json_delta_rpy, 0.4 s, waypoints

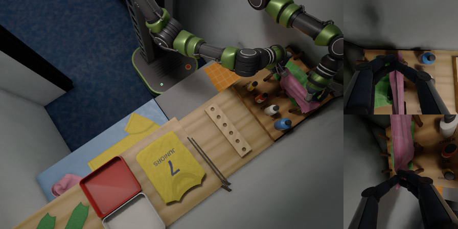R 648 153 511, 30 53 -80, 2 -84 -55, 0, tips 0 -10 144, 12 2 146, -12 2 145. L 828 169 506, 48 4 -88, -5 -100 -7, 0, tips 0 -8 140, 12 -21 146, -12 -18 145. Base. Camera 700 -405 1376, -16 10 -98, 57 82 0

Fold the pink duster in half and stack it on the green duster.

{"right": {"position": {"x": -1.5, "y": 0.9, "z": -21.2}, "rotation": {"roll": -0.2, "pitch": -0.1, "yaw": 0.1}, "thumb": {"thumb_x": 0.0, "thumb_y": 18.0, "thumb_z": -9.2}, "index": {"index_x": 0.0, "index_y": -15.0, "index_z": -7.9}, "middle": {"middle_x": 0.0, "middle_y": -13.8, "middle_z": -7.2}}, "left": {"position": {"x": 0.9, "y": 0.1, "z": -23.6}, "rotation": {"roll": -0.5, "pitch": -0.3, "yaw": 0.0}, "thumb": {"thumb_x": 0.0, "thumb_y": -8.9, "thumb_z": -5.6}, "index": {"index_x": 0.0, "index_y": 13.3, "index_z": -4.6}, "middle": {"middle_x": 0.0, "middle_y": 10.9, "middle_z": -4.1}}}
